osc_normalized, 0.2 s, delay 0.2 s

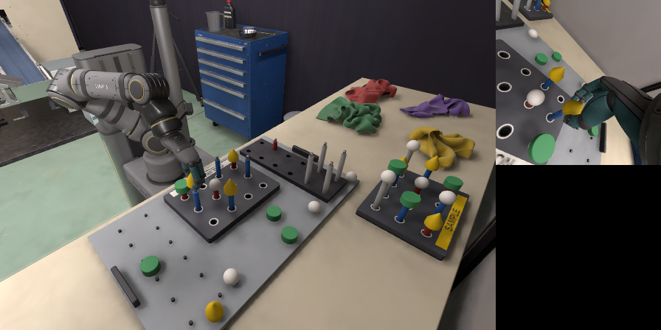R 391 -78 128, 0 0 -100, 100 -9 0, 27, tips 14 18 104, 20 57 106, 5 57 105. Base. Camera 799 -297 514, -57 55 -61, 70 71 -1

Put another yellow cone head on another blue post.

[0.001, 0.000, -0.047, 0.000, 0.000, 0.000, 0.71, 0.000, 0.000, 0.000, 0.000, 0.000, 0.000, 0.000, 0.000, 0.000, 0.000, 0.000, 0.000]
